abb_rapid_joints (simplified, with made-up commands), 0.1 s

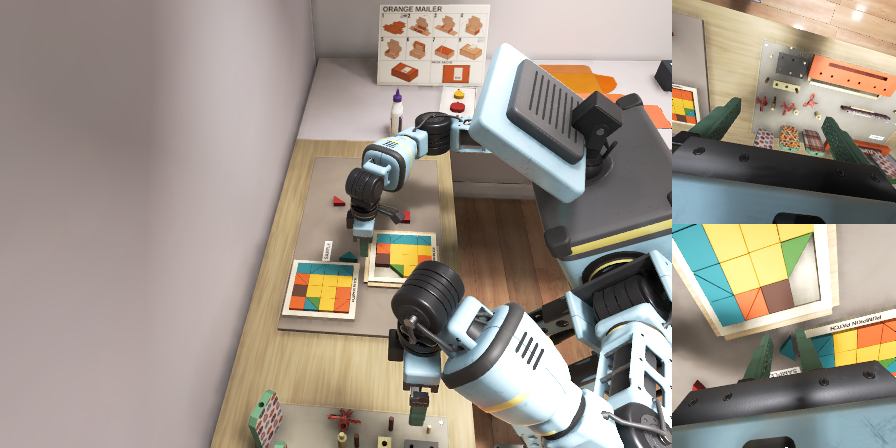R joints 113 18 -80 82 82 -96 65, 562 -66 871, 0 1 -100, 3 100 1, 31. L joints 161 66 -100 93 108 -116 30, 451 435 1124, 0 0 -100, 0 100 0, 110. Torso joints 358. Base. Camera 502 810 1831, 11 -70 -70, -99 -11 -4
T_ROB_R: MoveAbsJ [112.7,18.0,-80.2,81.8,82.0,-95.7,64.7], v10, fine, tool0;
T_ROB_R: g_MoveTo 31.3;
T_ROB_L: MoveAbsJ [160.5,66.1,-99.7,92.8,108.3,-115.9,29.6], v10, fine, tool0;
T_ROB_L: g_MoveTo 110.0;
Set_torso [358.2];
Set_base [0.0,0.0,0.0];

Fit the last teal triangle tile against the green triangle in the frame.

T_ROB_R: MoveAbsJ [113.9,15.0,-81.1,72.4,81.8,-94.8,60.0], v400, fine, tool0;
Set_base [0.1,0.0,0.0];
